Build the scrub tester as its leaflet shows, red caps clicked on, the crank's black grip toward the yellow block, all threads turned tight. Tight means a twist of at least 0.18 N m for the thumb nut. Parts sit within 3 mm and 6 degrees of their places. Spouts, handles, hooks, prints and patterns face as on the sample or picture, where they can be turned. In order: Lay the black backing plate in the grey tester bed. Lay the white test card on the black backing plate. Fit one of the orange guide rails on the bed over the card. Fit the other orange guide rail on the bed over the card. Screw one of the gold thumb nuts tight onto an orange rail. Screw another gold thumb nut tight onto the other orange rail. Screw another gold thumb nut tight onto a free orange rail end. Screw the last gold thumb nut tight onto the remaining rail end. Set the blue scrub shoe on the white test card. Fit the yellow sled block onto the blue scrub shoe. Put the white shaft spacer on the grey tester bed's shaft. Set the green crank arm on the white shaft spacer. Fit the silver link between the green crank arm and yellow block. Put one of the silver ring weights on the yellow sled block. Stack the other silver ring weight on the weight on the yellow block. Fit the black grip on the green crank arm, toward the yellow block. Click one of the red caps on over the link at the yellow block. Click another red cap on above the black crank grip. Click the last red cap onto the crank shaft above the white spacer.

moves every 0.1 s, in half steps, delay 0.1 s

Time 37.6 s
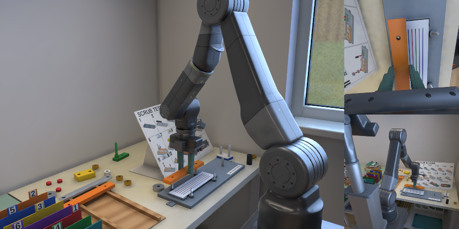C514 R512613500499600499580500440030e534477453

R501504499
R500504500
R500506500
R501514499
R503520497
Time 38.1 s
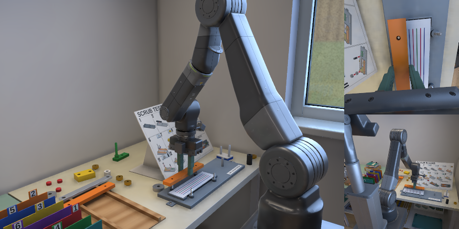C514 R512615500499600499580500440030e533478455

R501522499
R501518499
R500510497
hold
hold
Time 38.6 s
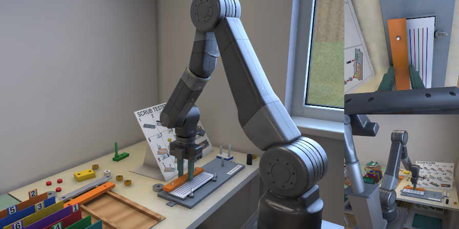C514 R512620500500600499580500440030e530481458

hold
R501500499499500501510
R501500499499500501509
hold
hold
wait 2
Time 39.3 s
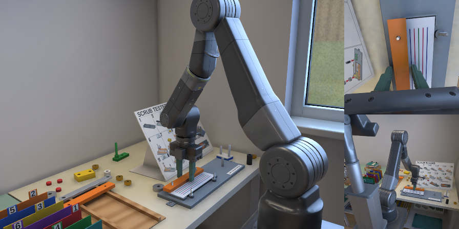C514 R512620500499600499580500440040e530481458

hold
hold
R499478496
R492456494
R465448484
R435456474500500500504
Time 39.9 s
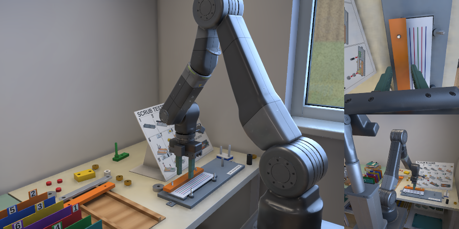C514 R511615500499600499580500440039e533479455

R414468467
R405478465500498500500
R401486463
R402492462500498500500
R402494462
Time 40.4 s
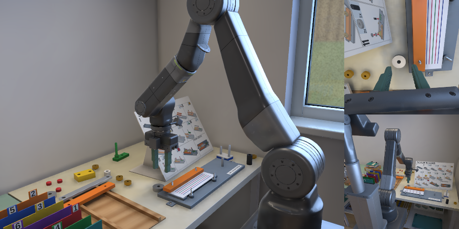C514 R488607491499600499580500440043e526478446

R401496463
R402496465501498501500
R404496463
R402498462
R404500463500498500500
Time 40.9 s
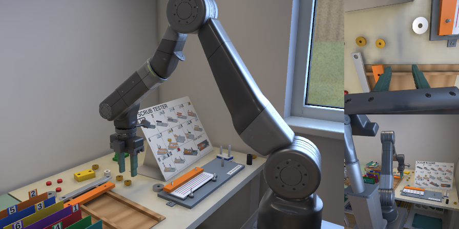C514 R461606481500600500581500441043e513483440

R407502466
R414504467
R431508473
R452510480
R476506490
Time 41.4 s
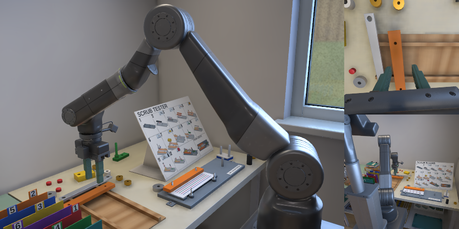C514 R437608472500600500582500442043e500492436

hold
hold
hold
hold
hold
hold
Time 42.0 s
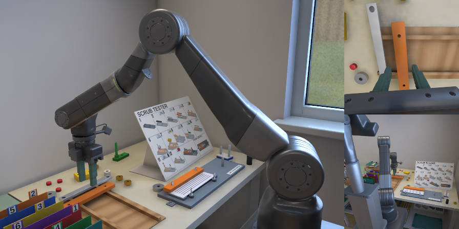C514 R433609471500600500582500442043e498494435

R503498503
hold
hold
hold
R503514500
R504532499
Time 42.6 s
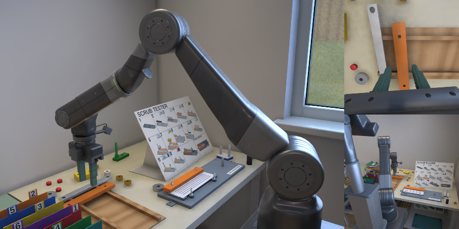C514 R433609471500600500582500442043e498494435

R504544499
R503546500
R503538500
R503526500
R503512500
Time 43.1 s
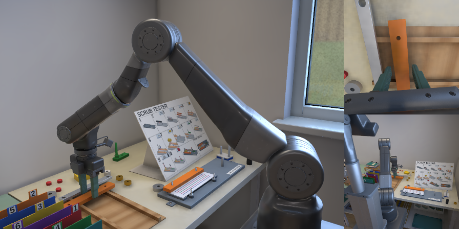C514 R434620471500600500582500442043e494499437

hold
hold
R501498499500498500482
hold
R500498500500500500500
R501498501
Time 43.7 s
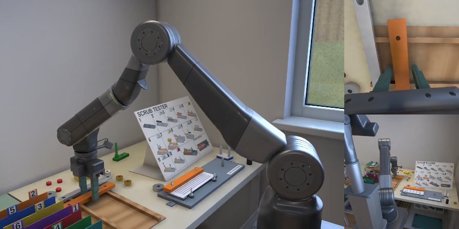C514 R434621471500600500582500443043e493500437

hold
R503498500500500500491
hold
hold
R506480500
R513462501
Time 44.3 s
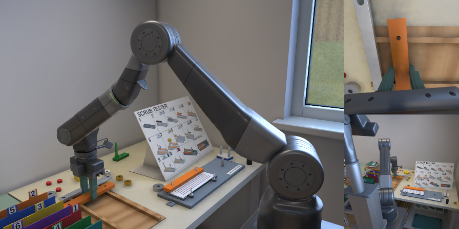C514 R434621471500600500582500443030e493500437

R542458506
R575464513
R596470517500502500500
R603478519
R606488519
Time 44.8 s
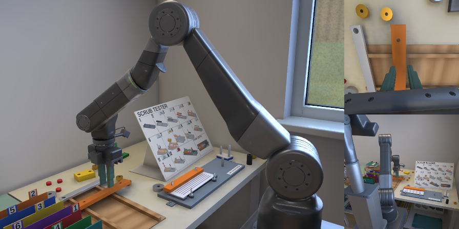C514 R451612474500600500581500442022e504490437

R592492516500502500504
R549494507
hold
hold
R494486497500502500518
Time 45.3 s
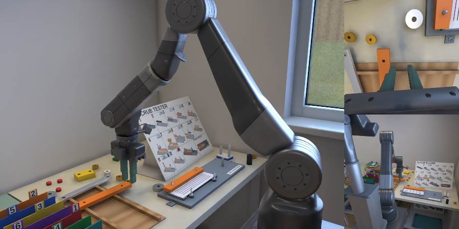C514 R465610477500600500581500441026e514483438

R484472496500504500500
R463474491500506500500
R446484489500508500500
R436496487500508500500
R439504487500508500500
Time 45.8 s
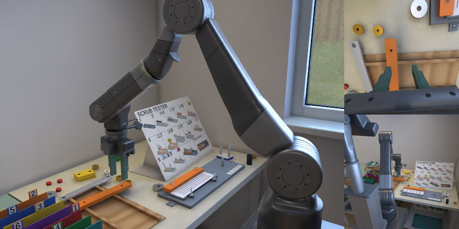C514 R456606475500600500578500437043e512483437

R452512489500506500500
R470516493500506500500
R486512497
hold
hold
